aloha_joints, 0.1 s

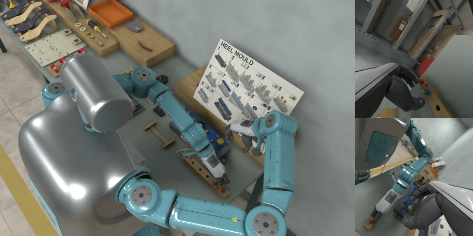R joints 112 63 -89 101 128 -78 -51, 441 -242 293, 0 0 -100, 0 100 0, 43, tips 15 18 124, 24 76 125, 7 76 125. L joints 89 -9 -103 81 65 -41 8, 400 -211 75, 21 0 -98, 0 100 0, 37, tips 15 -20 124, 24 -73 125, 6 -73 125. Torso joints 291. Base. Camera -103 -566 1176, 41 48 -78, 75 -66 -1
[1.545, -0.160, -1.802, 1.422, 1.136, -0.723, 0.134, 0.39, 0.015, -0.020, 0.124, 0.024, -0.073, 0.125, 0.006, -0.073, 0.125, 1.951, 1.099, -1.562, 1.764, 2.228, -1.356, -0.896, 0.45, 0.015, 0.018, 0.124, 0.024, 0.076, 0.125, 0.007, 0.076, 0.125, 0.291, 0.000, 0.000, 0.000]

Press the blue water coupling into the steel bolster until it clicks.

[1.514, -0.157, -1.775, 1.415, 1.116, -0.746, 0.113, 0.32, 0.015, -0.024, 0.124, 0.024, -0.068, 0.125, 0.006, -0.069, 0.125, 1.953, 1.101, -1.560, 1.766, 2.229, -1.357, -0.894, 0.45, 0.015, 0.018, 0.124, 0.024, 0.076, 0.125, 0.007, 0.076, 0.125, 0.290, 0.000, 0.000, 0.000]
